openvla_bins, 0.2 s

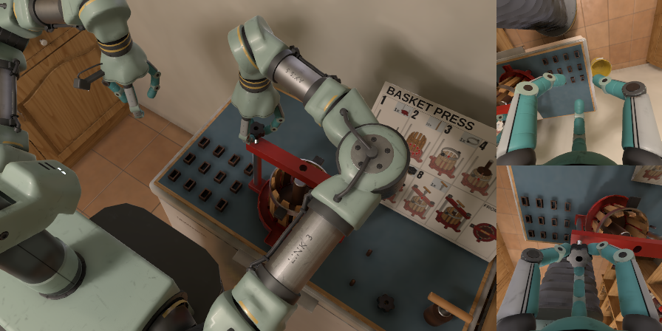R 17 -78 866, 3 52 85, 53 72 -46, 26, tips 0 -21 145, 18 11 145, -18 10 146. L -238 -140 857, 2 53 85, -95 -24 18, 47, tips 0 32 146, 28 -16 147, -28 -16 147. Base. Camera 990, -3 -52 -85

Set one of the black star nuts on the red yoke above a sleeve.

128 130 131 128 128 128 20 128 128 128 128 128 128 128 128 128 128 128 128 128 128 128 86 128 128 128 128 128 128 128 128 128 128 128 128
